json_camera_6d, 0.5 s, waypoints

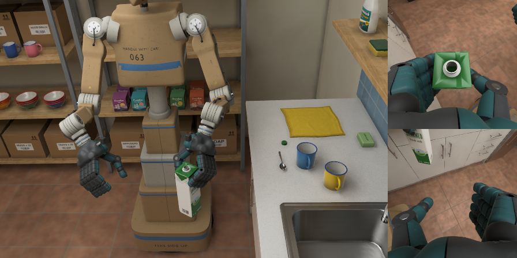R -327 204 1495, 56 83 7, -51 41 -76, 99, tips 0 -64 181, 43 61 184, 14 61 184, -14 61 184, -43 61 184. L -21 187 1460, -35 94 -2, -81 -29 51, 62, tips 0 45 180, 43 -43 183, 14 -43 183, -14 -43 183, -43 -42 183. Camera 2034, -7 -81 -58
{"right": {"position": [-0.327, 0.204, 1.495], "rotation": [0.656, -0.390, -0.646, -0.506, 0.407, -0.760], "gripper": 0.099, "thumb": [0.000, -0.064, 0.181], "index": [0.043, 0.061, 0.184], "middle": [0.014, 0.061, 0.184], "ring": [-0.014, 0.061, 0.184], "little": [-0.043, 0.061, 0.184]}, "left": {"position": [-0.021, 0.187, 1.460], "rotation": [-0.470, -0.192, -0.862, -0.812, -0.289, 0.507], "gripper": 0.062, "thumb": [0.000, 0.045, 0.180], "index": [0.043, -0.043, 0.183], "middle": [0.014, -0.043, 0.183], "ring": [-0.014, -0.043, 0.183], "little": [-0.043, -0.042, 0.183]}}

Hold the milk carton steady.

{"right": {"position": [-0.214, 0.252, 1.517], "rotation": [0.376, -0.612, -0.695, -0.577, 0.432, -0.693], "gripper": 0.100, "thumb": [0.000, -0.064, 0.181], "index": [0.043, 0.061, 0.183], "middle": [0.014, 0.061, 0.183], "ring": [-0.014, 0.061, 0.183], "little": [-0.043, 0.061, 0.183]}, "left": {"position": [-0.103, 0.215, 1.472], "rotation": [-0.488, -0.200, -0.850, -0.794, -0.303, 0.527], "gripper": 0.047, "thumb": [0.000, 0.024, 0.175], "index": [0.043, -0.033, 0.182], "middle": [0.014, -0.032, 0.181], "ring": [-0.014, -0.032, 0.181], "little": [-0.043, -0.033, 0.182]}}
